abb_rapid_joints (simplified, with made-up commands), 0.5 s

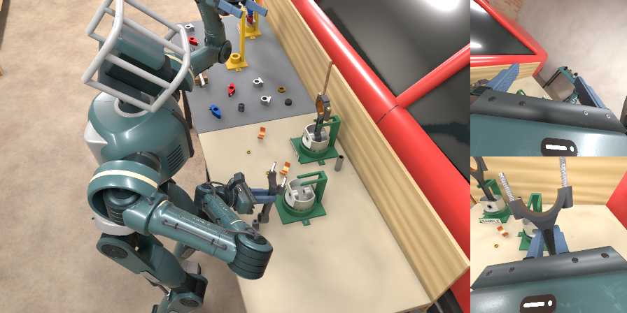R joints 86 20 -128 136 -11 -95 -77, 394 -22 160, 89 32 -32, 40 -89 23, 20. L joints 52 59 35 130 -77 90 43, 302 294 582, 79 -60 -7, -54 -76 37, 110. Torso joints 396. Base. Camera 344 -733 1170, -5 65 -76, 100 9 0
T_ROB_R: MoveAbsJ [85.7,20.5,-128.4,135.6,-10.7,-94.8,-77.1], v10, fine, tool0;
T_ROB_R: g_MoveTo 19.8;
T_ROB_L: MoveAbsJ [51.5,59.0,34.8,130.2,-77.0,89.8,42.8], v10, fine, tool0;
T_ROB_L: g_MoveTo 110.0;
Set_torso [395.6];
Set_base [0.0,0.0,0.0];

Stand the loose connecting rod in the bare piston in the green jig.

T_ROB_R: MoveAbsJ [75.1,34.2,-124.6,128.5,-39.5,-87.2,-66.3], v150, fine, tool0;
T_ROB_R: g_MoveTo 0.0;
T_ROB_L: MoveAbsJ [51.4,58.8,35.1,130.3,-77.0,90.0,42.7], v10, fine, tool0;
Set_base [0.0,0.1,0.0];
